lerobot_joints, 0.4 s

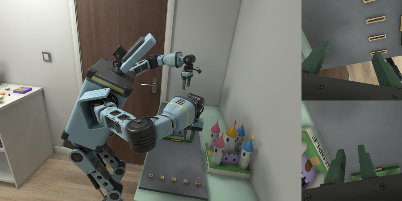R joints 128 58 -92 105 101 -94 -32, 483 -301 1038, 1 7 -100, -98 18 0, 22. L joints 138 39 -100 75 -74 99 0, 577 286 1115, 0 0 -100, -58 -82 0, 74. Torso joints 426. Base. Camera 258 -1063 1570, 4 92 -40, 100 -2 5
{"right_j1.pos": 127.6, "right_j2.pos": 58.4, "right_j3.pos": -92.0, "right_j4.pos": 105.5, "right_j5.pos": 101.2, "right_j6.pos": -93.7, "right_j7.pos": -31.7, "right_grip.pos": 20, "left_j1.pos": 138.0, "left_j2.pos": 39.1, "left_j3.pos": -100.1, "left_j4.pos": 74.9, "left_j5.pos": -73.7, "left_j6.pos": 99.2, "left_j7.pos": 0.4, "left_grip.pos": 67, "t1.pos": 425.6, "forward.pos": 0.0, "left.pos": 0.0, "turn_left.pos": 0.0}

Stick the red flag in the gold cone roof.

{"right_j1.pos": 123.3, "right_j2.pos": 64.4, "right_j3.pos": -92.2, "right_j4.pos": 95.0, "right_j5.pos": 98.0, "right_j6.pos": -92.1, "right_j7.pos": -48.8, "right_grip.pos": 20, "left_j1.pos": 137.9, "left_j2.pos": 39.0, "left_j3.pos": -100.1, "left_j4.pos": 74.9, "left_j5.pos": -73.7, "left_j6.pos": 99.2, "left_j7.pos": 0.4, "left_grip.pos": 67, "t1.pos": 426.0, "forward.pos": 0.0, "left.pos": 0.0, "turn_left.pos": 0.0}
